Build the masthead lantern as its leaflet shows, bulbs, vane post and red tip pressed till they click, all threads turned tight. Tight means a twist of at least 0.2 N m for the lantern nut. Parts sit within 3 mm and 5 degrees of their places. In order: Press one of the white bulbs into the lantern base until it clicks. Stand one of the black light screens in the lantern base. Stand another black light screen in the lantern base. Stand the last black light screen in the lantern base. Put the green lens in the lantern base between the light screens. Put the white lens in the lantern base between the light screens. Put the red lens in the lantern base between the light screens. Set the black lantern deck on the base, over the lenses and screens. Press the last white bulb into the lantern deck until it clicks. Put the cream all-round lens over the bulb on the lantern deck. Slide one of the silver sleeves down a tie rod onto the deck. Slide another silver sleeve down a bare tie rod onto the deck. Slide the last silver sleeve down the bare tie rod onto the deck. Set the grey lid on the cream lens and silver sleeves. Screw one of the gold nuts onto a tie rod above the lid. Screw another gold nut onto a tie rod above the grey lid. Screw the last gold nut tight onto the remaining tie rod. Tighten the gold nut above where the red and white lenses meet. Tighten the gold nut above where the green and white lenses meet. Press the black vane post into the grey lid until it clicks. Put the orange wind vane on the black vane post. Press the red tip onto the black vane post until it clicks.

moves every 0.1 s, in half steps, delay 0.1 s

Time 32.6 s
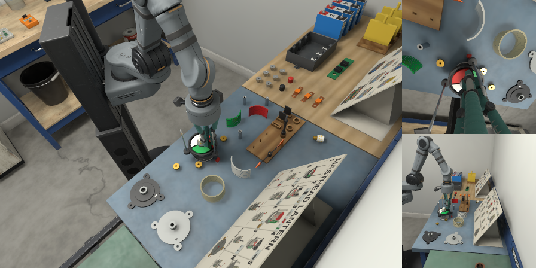C552 R484681383499600501526501403016e462561411

R500490500
R500472500
R506454502
R514436508
R537442521
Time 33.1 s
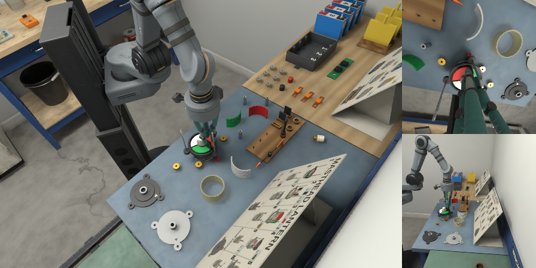C552 R484675383499600500525501403017e459559414

R567464534
R587490544500500500506
R595508549
R595516551
R593518549
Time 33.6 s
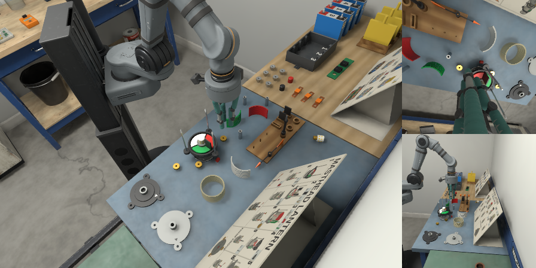C552 R502668392499600500525500403023e466560422

R593520549
R593520549
R593518549
R593518547
R591518547
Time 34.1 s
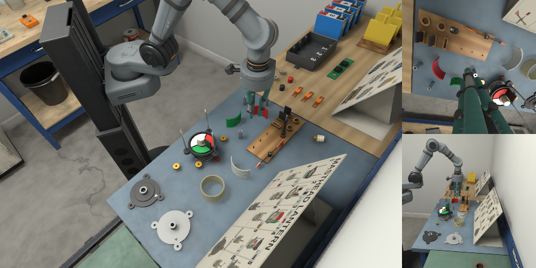C552 R527673404498600500525500403023e485567426

R591520547
R585530544
R573544538
R551548523
R526540511
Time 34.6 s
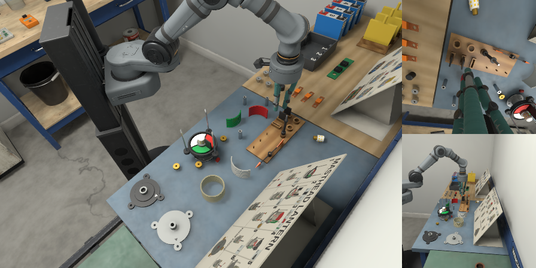C552 R551680416498600500525500403023e502579431

R506524502
R500510498
hold
R500500500500500500500
hold
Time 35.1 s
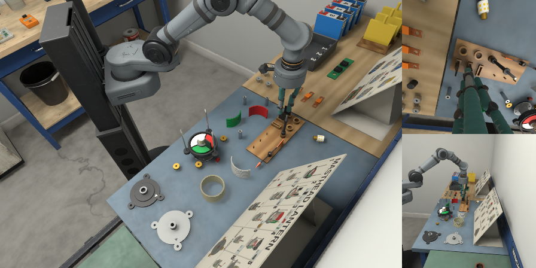C552 R554686417499600500525500403024e506583432

hold
hold
R502514498
R504530498
R504532498
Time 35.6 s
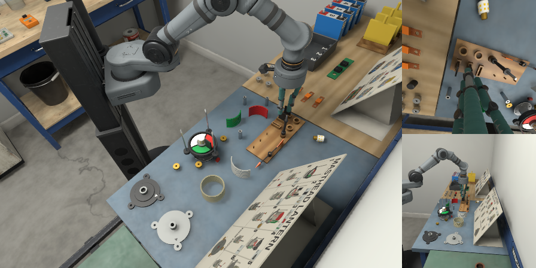C552 R554687417499600500525500403024e506584432

R502524498
R500514500
hold
hold
R500500500500500500477
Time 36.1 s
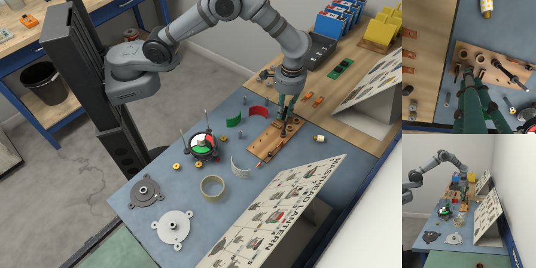C552 R555693417499600500525500403023e508587431

hold
hold
hold
hold
hold
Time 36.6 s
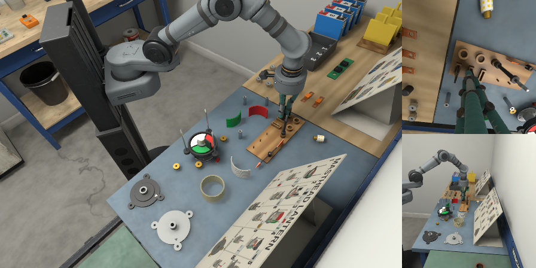C552 R555693417499600500525500403010e508587431

hold
hold
hold
hold
hold
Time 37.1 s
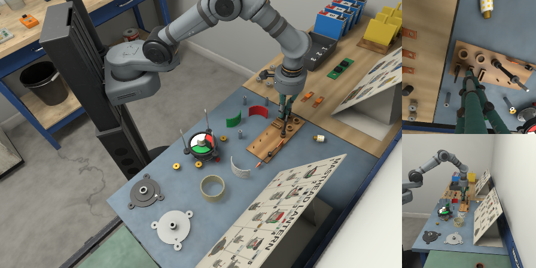C552 R555693417499600500525500403008e508587431

R500482500
R498462498500502500500
R484442496500516500500
R466432489500534502500
R442436482500544502500
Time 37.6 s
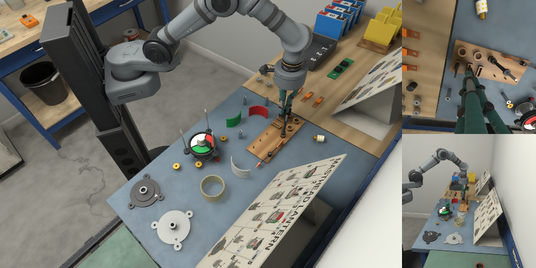C552 R553685417499600500521500402008e505582432

R423448476500548502500
R413456472500548502500
R409458471500550502500
R409460471500550502500
R409460471502550502500
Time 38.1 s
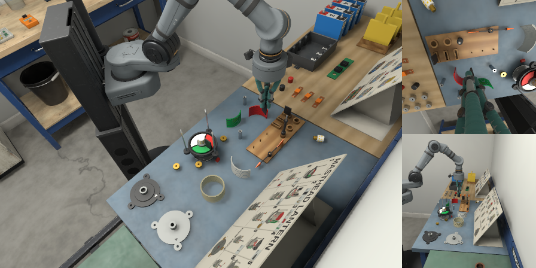C552 R533671411500600500477500403008e487567432

R409460469502548502500
R409460469500550504500
R409460469500550504500
R407464469500548502500
R405472469500538502500
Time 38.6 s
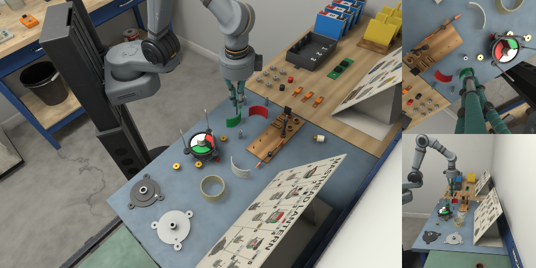C552 R508660403500600500435500424008e467558434

R405486469500526504500
R413516470502512504500
R425548474502504502500
R451574481
R476582491
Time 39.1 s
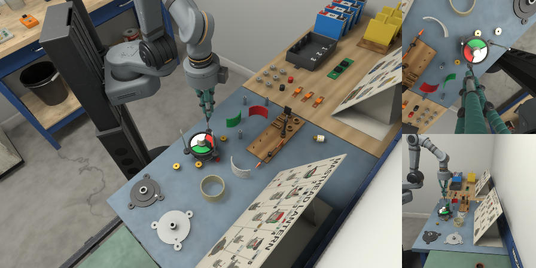C552 R484661397500600501421500439008e454556435

R492566498
R500542500
R500518500498500500500
R500504500
hold
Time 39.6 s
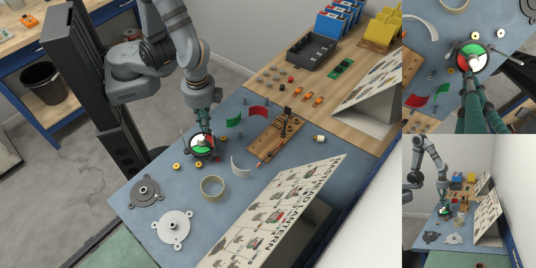C552 R481676396499600501421500439008e459558426

hold
R502508500
R502518500500502500500
R502520500
R500516500
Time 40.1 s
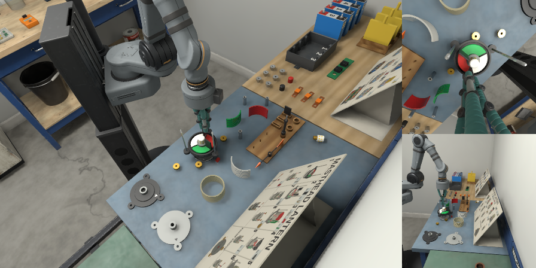C552 R481678396499600501421499439008e461558425

R500514500
R500512500
hold
hold
hold
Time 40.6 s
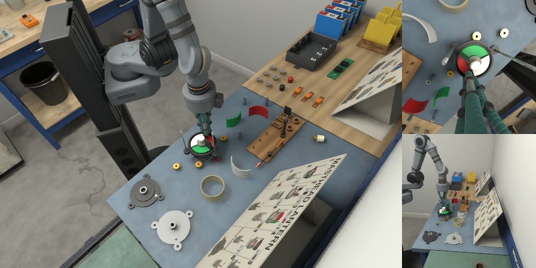C552 R482681396499600501420500440008e463559423

R500500500498500498510
R500500500498500498509
R500500500500500500500
hold
R500492500
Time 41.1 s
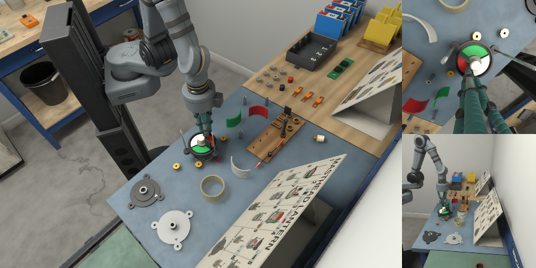C552 R482681396500600500420500440017e462559423

R500476500
R500454500
R500434500500498500500
R506420502500498500506
R514410506502496500500
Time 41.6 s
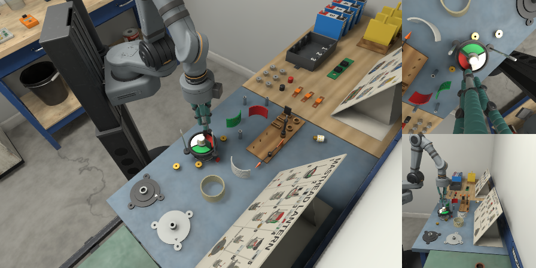C552 R482669396500600499421500439017e457557430

R536420515502496502500
R561442524502496502500
R583472532
R593502535500496500500
R595522535500496500500
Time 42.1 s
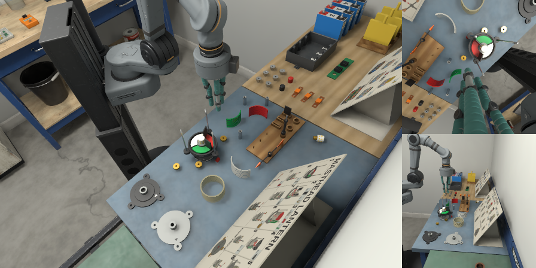C552 R496654401499600500423499437023e456556437

R593534535500496500500
R591540533500496498500
R591542533500496498500
R591542535500496498500
R591542535500496498500
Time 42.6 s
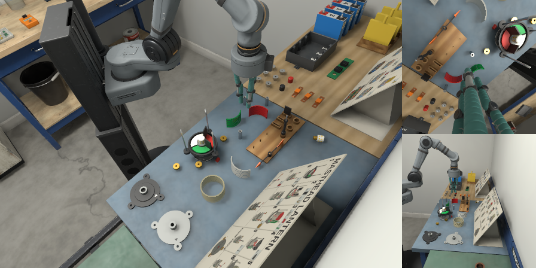C552 R521663409498600500425498434023e476561435

R591542533500496496500
R591542533500496496500
R589542533500496498500
R589542535500496498500
R585544532500496498500
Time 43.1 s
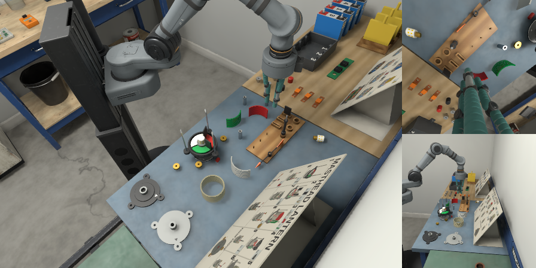C552 R545674417497600500427498431023e496573435

R577548528500496498500
R555546520
R530538511500498496500
R512522504
R502508500
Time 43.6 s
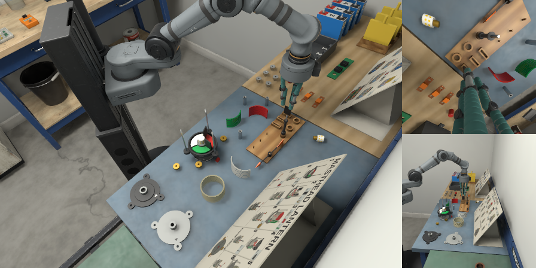C552 R560685422498600500429498429023e510587437

hold
hold
hold
R500516500
R500530502500502500500
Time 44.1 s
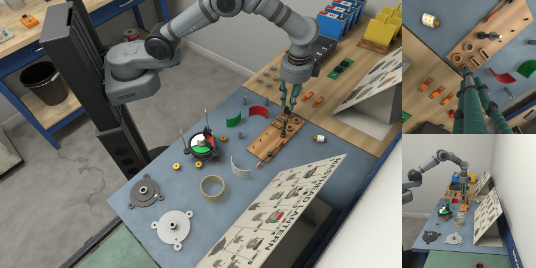C552 R560686422499600500429499429023e510587437

R500534502
R500528500
R500516498
hold
hold
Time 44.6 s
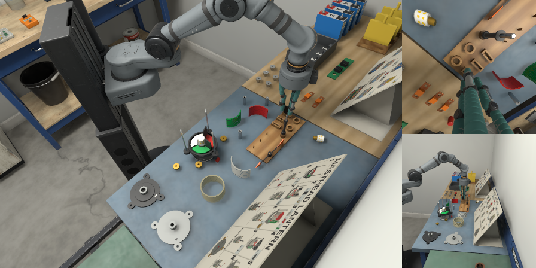C552 R560693422499600500429499430023e512590436

R500500500500500498477
hold
hold
hold
hold
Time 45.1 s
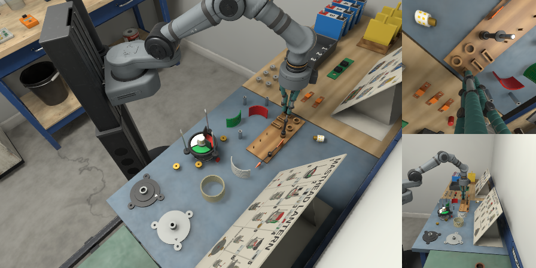C552 R560693422500600500429500430010e511590436

hold
hold
hold
hold
hold
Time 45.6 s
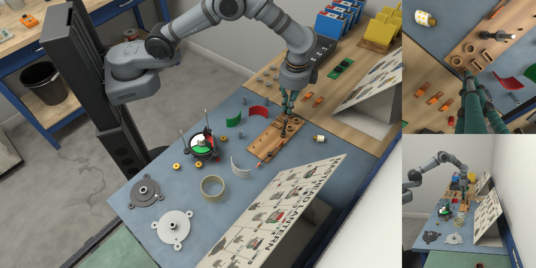C552 R560693422500600500429500430009e511590436

R500480500
R496460498500496500500
R478442491500486500500
R455436481500476502500
R429448468500470502500
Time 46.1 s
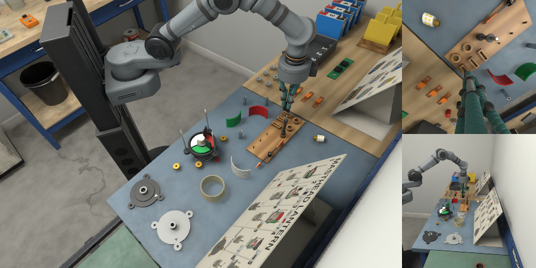C552 R557683421500600500434500425008e508585437

R409468457500466502500
R401478453500466502500
R399480455502466502500
R401480455500466502500
R401480455500466504500
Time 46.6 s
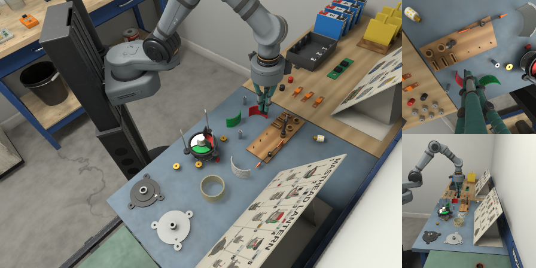C552 R532675410501600500460500408008e490569432

R399480453500466504500
R399482453500466502500
R399482453500466502500
R399480455500466502500
R401480455500466504500
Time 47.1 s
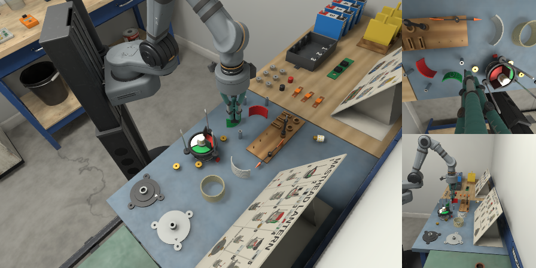C552 R505670399501600500491500400008e470560427

R399480455500466504500
R399484455500466502500
R401492455500466502500
R413518460500466504500
R431544466500468504500
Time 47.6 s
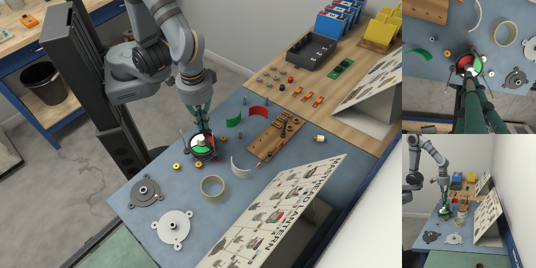C552 R478666388501600500524500403008e451556425

R459550479500478502500
R484540492498488500500
R496520500498494500500
R500506502
hold
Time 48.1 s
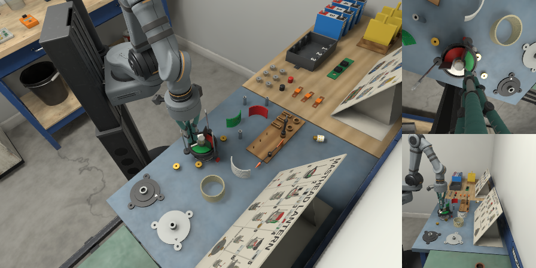C552 R470676384500600500538500408008e450557417

hold
R500508498
R500518500
R500520500
R500516500
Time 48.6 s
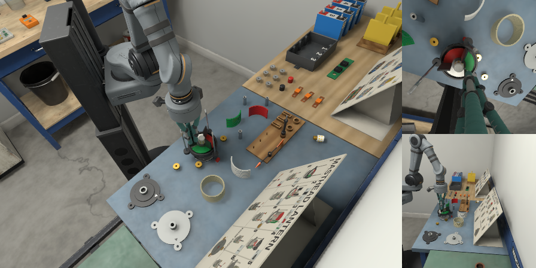C552 R470678384500600500538500408008e451558415

R500512500
R500510500
hold
hold
hold
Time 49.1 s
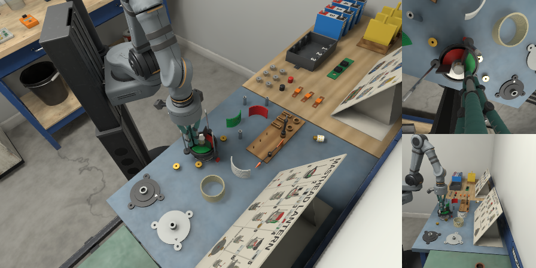C552 R470681384500600500538500408008e453559412

R500500500500500500510
R500502500500500500509
hold
R500500500
R500490500
